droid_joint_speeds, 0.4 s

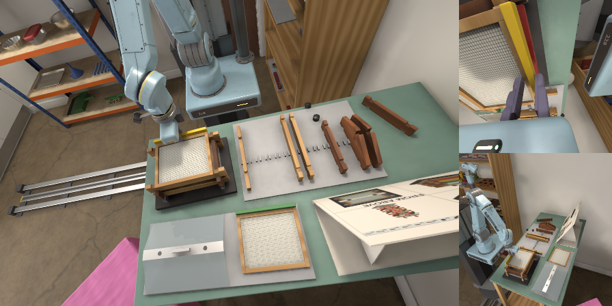R joints 7 12 -7 129 -9 46 -120, 409 -77 138, 0 1 -100, -100 -5 0, 19. Torso joints 497. Base. Camera 821 139 650, -51 -11 -86, 11 98 -19

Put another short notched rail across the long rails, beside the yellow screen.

[0.00, -0.02, 0.00, 0.00, -0.01, 0.02, -0.01, 0.74, 0.000, 0.000, 0.000, 0.000]
